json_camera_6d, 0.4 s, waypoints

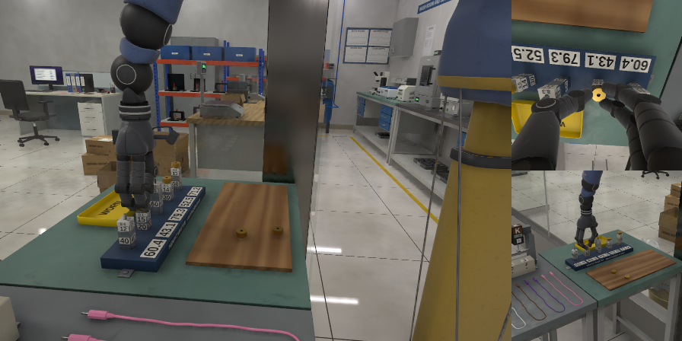R -250 64 692, -4 95 30, -5 30 -95, 12, tips 0 -18 176, 15 17 177, -15 15 178. Base. Camera 373, 3 -95 -31
{"arm": {"position": [-0.250, 0.064, 0.692], "rotation": [0.998, 0.049, -0.039, -0.052, 0.300, -0.952], "gripper": 0.012, "thumb": [0.000, -0.018, 0.176], "index": [0.015, 0.017, 0.177], "middle": [-0.015, 0.015, 0.178]}, "base": [0.000, 0.000, 0.000]}

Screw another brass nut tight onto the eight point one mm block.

{"arm": {"position": [-0.247, 0.063, 0.693], "rotation": [0.674, 0.248, -0.696, -0.738, 0.182, -0.649], "gripper": 0.001, "thumb": [0.000, -0.006, 0.172], "index": [0.015, 0.008, 0.174], "middle": [-0.015, 0.006, 0.175]}, "base": [0.000, 0.000, -0.001]}
